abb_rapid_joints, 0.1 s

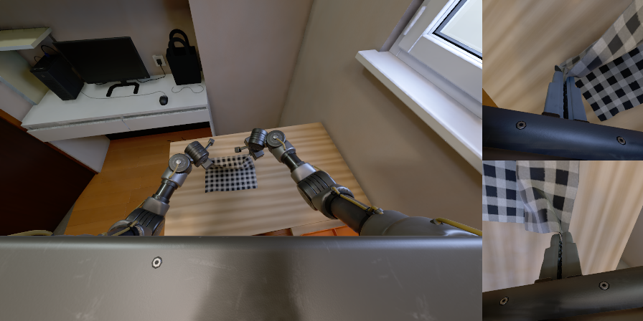R joints 36 0 -34 62 -40 -69 -48, 614 -56 124, 31 7 -95, 82 49 31, 2. L joints 17 9 -22 88 -23 -81 0, 560 190 123, 37 6 -93, -65 -69 -31, 2. Torso joints 943. Base. Head 0 58. Camera 119 0 844, 53 0 -85, 0 -100 0
T_ROB_R: MoveAbsJ [35.5,0.4,-33.8,62.0,-40.3,-69.4,-48.0], vmax, fine, tool0;
T_ROB_R: g_MoveTo 1.9;
T_ROB_L: MoveAbsJ [17.2,9.3,-22.1,88.1,-23.5,-81.2,-0.1], vmax, fine, tool0;
T_ROB_L: g_MoveTo 2.0;
Set_torso [943.0];
Set_base [0.0,0.0,0.0];
Set_head [0.0,58.1];

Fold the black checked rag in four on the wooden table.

T_ROB_R: MoveAbsJ [37.1,1.0,-35.8,60.7,-43.8,-67.8,-52.2], vmax, fine, tool0;
T_ROB_R: g_MoveTo 3.9;
T_ROB_L: MoveAbsJ [17.2,9.4,-22.4,88.0,-23.3,-81.0,0.0], vmax, fine, tool0;
T_ROB_L: g_MoveTo 3.9;
